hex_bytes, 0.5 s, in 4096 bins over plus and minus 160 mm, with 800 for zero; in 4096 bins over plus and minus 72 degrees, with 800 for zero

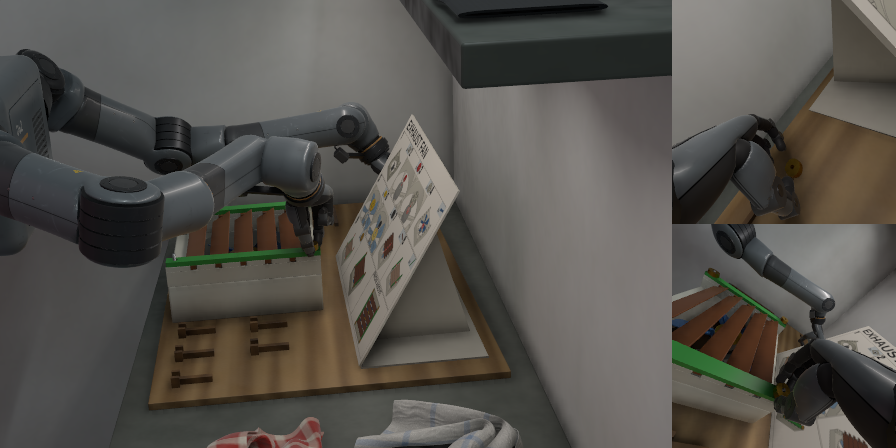R -77 609 1511, 4 99 14, 17 -15 98, 14, tips 13 32 123, 25 62 124, 6 63 125, -13 42 57. L 96 707 1840, 0 100 0, -96 0 29, 22, tips 17 -19 108, 26 -73 109, 6 -44 75, -13 -40 67. Base. Camera 741, -2 36 93, 100 5 0

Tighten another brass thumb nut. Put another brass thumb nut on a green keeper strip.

8008008008157BC9B2FF180E8018008008008008008008007FF80C803800800800800800800C25800800800800800800800800800800800800800800800
